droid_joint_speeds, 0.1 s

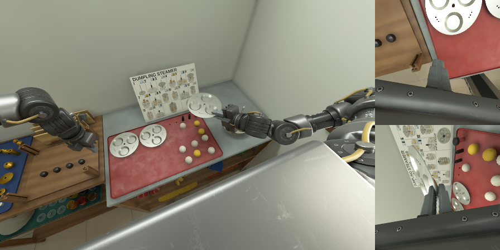R joints 54 75 -108 140 34 -42 -36, 456 -304 257, 84 29 -45, -43 -14 -89, 7. L joints 96 33 -117 100 -66 1 -55, 521 266 187, 0 0 -100, -50 -87 0, 0. Torso joints 860. Base. Head -22 54. Camera 119 -27 746, 54 -22 -81, -37 -93 0

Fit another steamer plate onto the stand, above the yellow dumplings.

[-0.49, 0.38, -0.09, 0.03, 0.72, 0.27, -0.26, 1.00, 0.00, 0.00, 0.00, -0.02, 0.00, 0.01, -0.01, 1.00, 0.000, 0.000, 0.000, 0.00, 0.00, 0.00]
